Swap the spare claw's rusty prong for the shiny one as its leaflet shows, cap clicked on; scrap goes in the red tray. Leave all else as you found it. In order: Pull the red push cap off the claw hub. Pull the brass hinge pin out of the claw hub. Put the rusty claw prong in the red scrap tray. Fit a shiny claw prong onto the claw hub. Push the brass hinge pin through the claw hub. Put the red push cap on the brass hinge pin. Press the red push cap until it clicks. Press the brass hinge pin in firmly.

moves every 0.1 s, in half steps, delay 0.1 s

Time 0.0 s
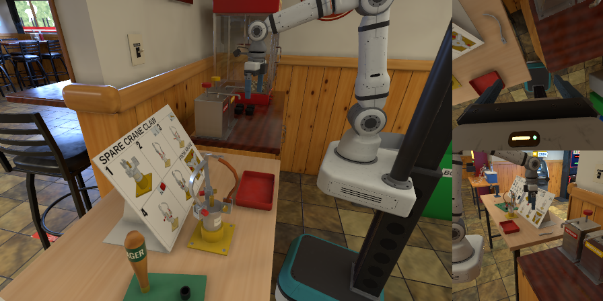C528 R528563492500600500549500587110e615479472

hold
R500494500
R500480500e500482500
R500462500e500464500
R500450500e500452500
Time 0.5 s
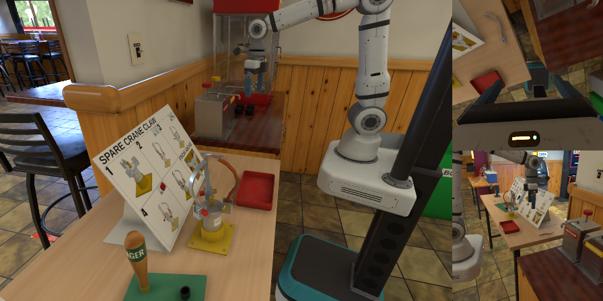C528 R528561493500600500549500587110e616478471

R500446500e501454499
R500450500e501456499
R500460500e500456500
R501476499e497462500
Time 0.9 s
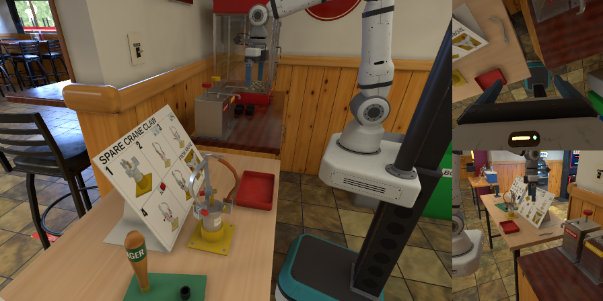C528 R528550493500600500549500587110e616469471

hold
R500500500
hold
hold
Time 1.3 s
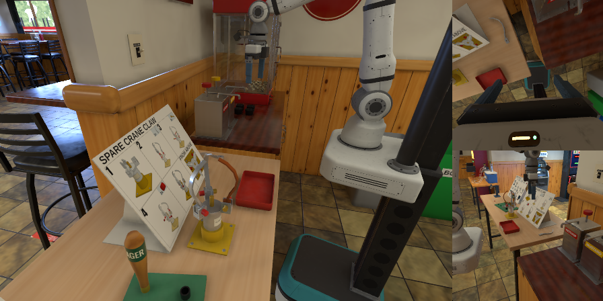C528 R528549492500600500549500587110e615464472

hold
B498500502
B491500508
B480500518
B469499531
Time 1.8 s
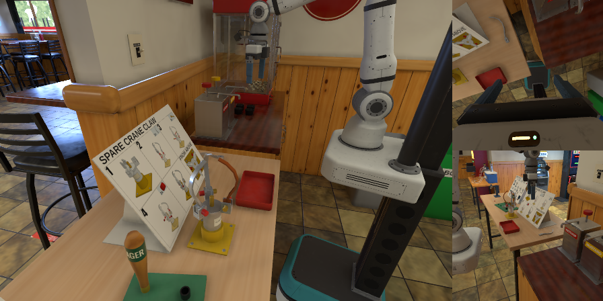C528 R529549491500600500549500587110e617464471

R507496495 B460499542
R501498496 B454499551
B449499560
B446498568
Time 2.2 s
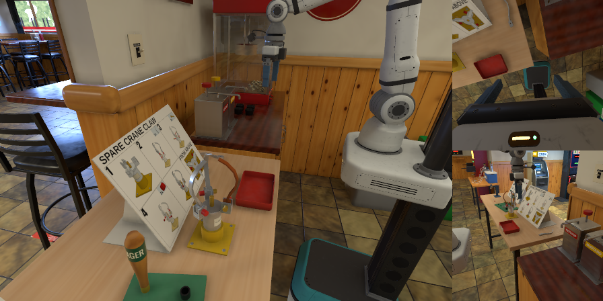C528 R543549475500600500542500591110e629464463

B444497571
B447498571
R500500500 B452497571
B460497566
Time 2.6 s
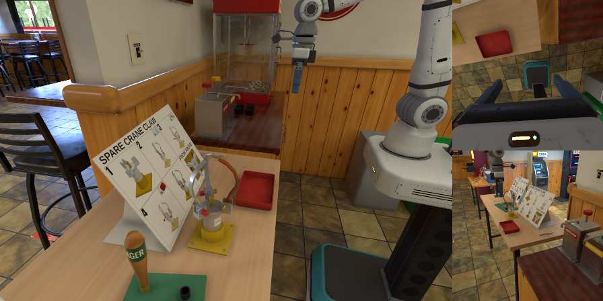C528 R562548453500600500531500595110e649464451

B468496555
B478496542
R497502502 B489495526
B499495516
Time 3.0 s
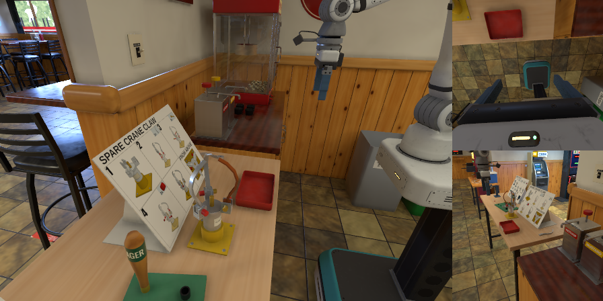C528 R573548435500600500520500598110e662464442

B508494518
B517494527
B525495540
B532496557
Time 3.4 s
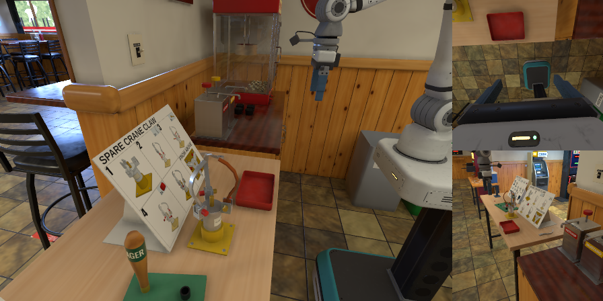C528 R568548435500600500519500598110e659464442

B539498572
R501500497 B545500584
B550502593
R499500498 B553503597
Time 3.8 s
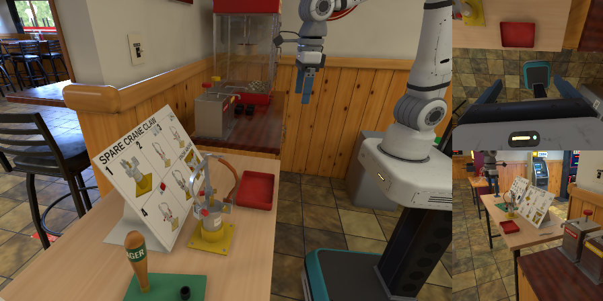C528 R556548427500600500512500599110e645464441

B555505599
R499500498 B555507598
B553509596
B551510588
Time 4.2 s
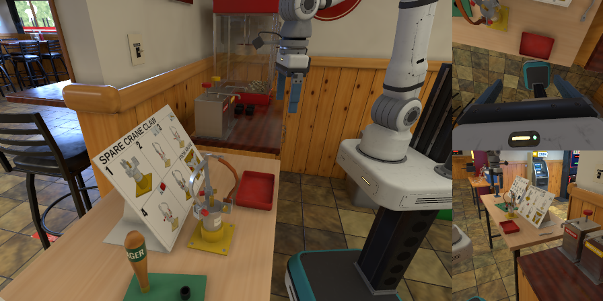C528 R538549404500600500492500600110e624464437

B546513574
B541514558
R498500500 B533515542
B526516526
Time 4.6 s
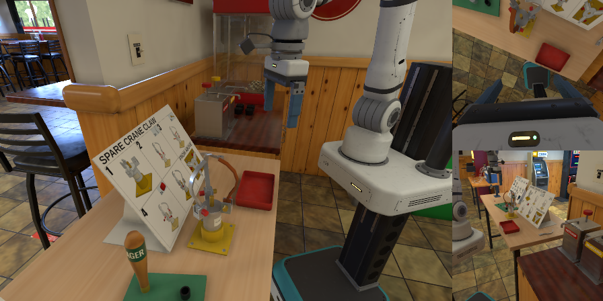C528 R530549380500600500472500596110e607464429

B518518509
B510519497
R502500502
hold
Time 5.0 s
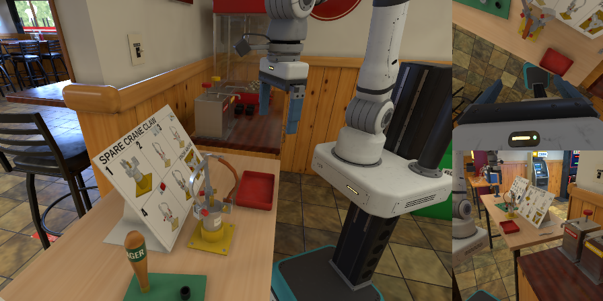C528 R527549374500600500468500595110e601464426

hold
hold
B500500500
E491502
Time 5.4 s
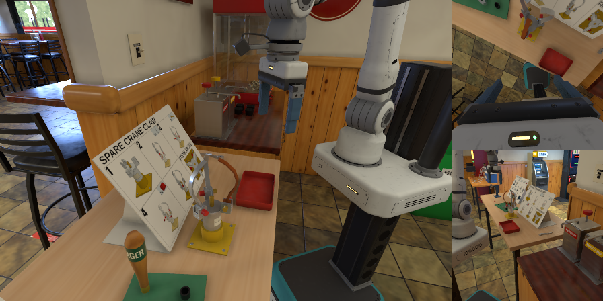C528 R527549375500600500468500595110e601464426

E469506
E437511
E403517
E374522
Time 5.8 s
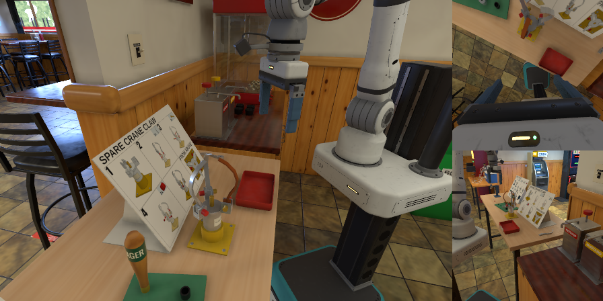C528 R527549375500600500468500595110e601464426

E352526
E341528
E340529
R502500499 E350527
